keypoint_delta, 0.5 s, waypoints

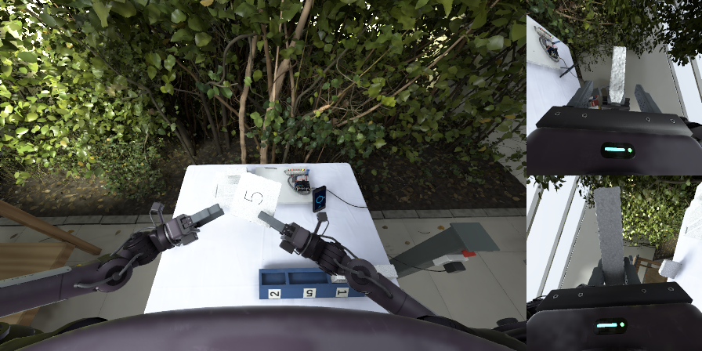R 0 490 242, -86 -19 48, -1 94 35, 31. L -128 486 258, 88 -9 46, 9 -93 -35, 77. Base. Camera 804, 0 78 62, 100 0 0

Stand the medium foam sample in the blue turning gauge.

R542505486464614438495587451 L442556492504567544428538551 B500500500
